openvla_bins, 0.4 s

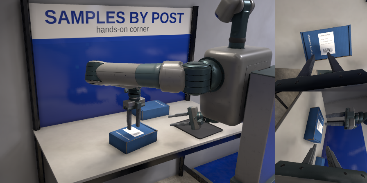R 203 174 1579, -87 16 47, -20 -98 -4, 40. L -24 202 1529, -3 95 31, 74 -18 64, 53. Base. Camera 1589, 3 -95 -30

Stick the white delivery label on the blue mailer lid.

128 128 128 128 128 128 80 86 115 74 129 128 128 120 128 128 128
